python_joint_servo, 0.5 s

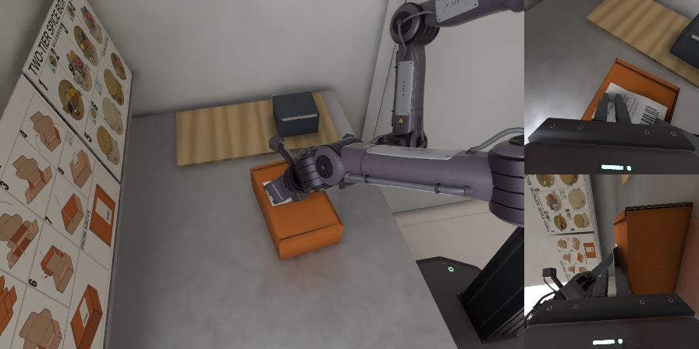R joints 38 44 -112 89 75 -23 -35, 520 -185 957, 99 13 -7, -7 -1 -100, 12. L joints 83 -8 -125 53 -20 6 -76, 605 -177 951, 32 -52 -79, -86 -51 0, 12. Torso joints 868. Base. Camera 693 387 1653, -7 -65 -75, -99 16 -5
right.servo_j([0.665, 0.763, -1.953, 1.560, 1.305, -0.400, -0.619])
right.gripper.move(0.012)
left.servo_j([1.445, -0.134, -2.186, 0.928, -0.353, 0.099, -1.319])
left.gripper.move(0.012)
torso.move(0.868)
base.move(0.000, 0.000, 0.000)

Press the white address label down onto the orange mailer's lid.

right.servo_j([0.589, 1.039, -1.866, 1.855, 1.187, -0.360, -0.675])
right.gripper.move(0.030)
left.servo_j([1.465, -0.121, -2.177, 0.968, -0.368, 0.089, -1.308])
